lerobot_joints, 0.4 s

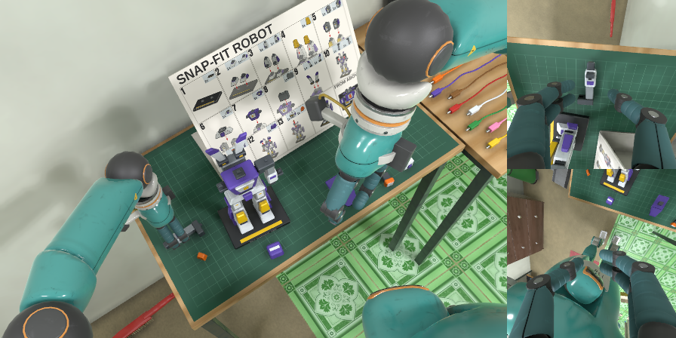R joints 101 47 -40 114 -61 100 -12, 299 -26 382, -10 29 -95, 33 -89 -31, 23, tips 0 -20 145, 12 19 147, -12 20 147. L joints 100 47 -105 71 -71 66 41, 559 201 68, -3 0 -100, 100 3 -3, 47, tips 0 33 145, 12 -32 147, -12 -32 147. Torso joints 476. Base. Camera 142 137 898, 46 -16 -88, -52 -84 -12
{"right_j1.pos": 100.6, "right_j2.pos": 47.5, "right_j3.pos": -39.8, "right_j4.pos": 114.5, "right_j5.pos": -61.1, "right_j6.pos": 99.9, "right_j7.pos": -11.8, "right_grip.pos": 18, "right_thumb_x.pos": 0.0, "right_thumb_y.pos": -20.2, "right_thumb_z.pos": 145.4, "right_index_x.pos": 11.5, "right_index_y.pos": 19.4, "right_index_z.pos": 147.1, "right_middle_x.pos": -11.5, "right_middle_y.pos": 19.5, "right_middle_z.pos": 146.6, "left_j1.pos": 99.8, "left_j2.pos": 46.8, "left_j3.pos": -104.9, "left_j4.pos": 71.2, "left_j5.pos": -70.5, "left_j6.pos": 66.1, "left_j7.pos": 40.7, "left_grip.pos": 38, "left_thumb_x.pos": 0.0, "left_thumb_y.pos": 32.7, "left_thumb_z.pos": 145.4, "left_index_x.pos": 11.5, "left_index_y.pos": -31.8, "left_index_z.pos": 146.8, "left_middle_x.pos": -11.5, "left_middle_y.pos": -31.7, "left_middle_z.pos": 146.9, "t1.pos": 476.2, "forward.pos": 0.0, "left.pos": 0.0, "turn_left.pos": 0.0}

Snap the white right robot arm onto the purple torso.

{"right_j1.pos": 100.6, "right_j2.pos": 47.5, "right_j3.pos": -39.8, "right_j4.pos": 114.5, "right_j5.pos": -61.1, "right_j6.pos": 99.9, "right_j7.pos": -11.8, "right_grip.pos": 18, "right_thumb_x.pos": 0.0, "right_thumb_y.pos": -19.7, "right_thumb_z.pos": 145.3, "right_index_x.pos": 11.5, "right_index_y.pos": 19.5, "right_index_z.pos": 147.0, "right_middle_x.pos": -11.5, "right_middle_y.pos": 19.6, "right_middle_z.pos": 146.6, "left_j1.pos": 98.4, "left_j2.pos": 46.2, "left_j3.pos": -104.9, "left_j4.pos": 70.9, "left_j5.pos": -70.8, "left_j6.pos": 65.0, "left_j7.pos": 40.7, "left_grip.pos": 30, "left_thumb_x.pos": 0.0, "left_thumb_y.pos": 27.7, "left_thumb_z.pos": 145.4, "left_index_x.pos": 11.5, "left_index_y.pos": -26.8, "left_index_z.pos": 146.8, "left_middle_x.pos": -11.5, "left_middle_y.pos": -26.7, "left_middle_z.pos": 146.9, "t1.pos": 476.2, "forward.pos": 0.0, "left.pos": 0.0, "turn_left.pos": 0.0}
